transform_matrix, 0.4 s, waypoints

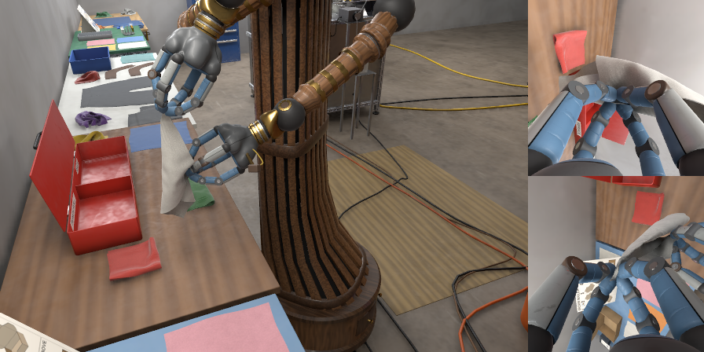R -125 -697 1300, -38 -44 -81, 90 4 -44, 3, tips 0 -12 175, 12 0 174, 1 11 174, -10 0 173. L -121 -645 1114, -68 -61 -42, 38 -77 51, 4, tips 0 12 175, 12 1 174, -1 -11 174, -11 -1 174. Base. Camera 443 -1317 1599, -41 76 -51, 89 45 -3
right matrix: -0.228 0.896 -0.381 -0.125 0.896 0.039 -0.443 -0.697 -0.382 -0.443 -0.811 1.300; gripper: 0.003; thumb: 0.000 -0.012 0.175; index: 0.012 0.000 0.174; middle: 0.001 0.011 0.174; ring: -0.010 0.000 0.173
left matrix: 0.631 0.378 -0.678 -0.121 -0.189 -0.772 -0.607 -0.645 -0.753 0.511 -0.416 1.114; gripper: 0.004; thumb: 0.000 0.012 0.175; index: 0.012 0.001 0.174; middle: -0.001 -0.011 0.174; ring: -0.011 -0.001 0.174
base: 0.000 0.000 0.000

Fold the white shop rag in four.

right matrix: -0.468 0.801 -0.374 -0.105 0.845 0.280 -0.455 -0.707 -0.260 -0.529 -0.808 1.288; gripper: 0.000; thumb: 0.000 -0.006 0.171; index: 0.001 0.000 0.167; middle: 0.000 0.001 0.168; ring: -0.001 0.000 0.168
left matrix: 0.562 0.495 -0.663 -0.127 -0.090 -0.760 -0.644 -0.628 -0.822 0.421 -0.383 1.120; gripper: 0.000; thumb: 0.000 0.005 0.171; index: 0.001 0.000 0.167; middle: 0.000 0.001 0.167; ring: 0.001 0.000 0.167
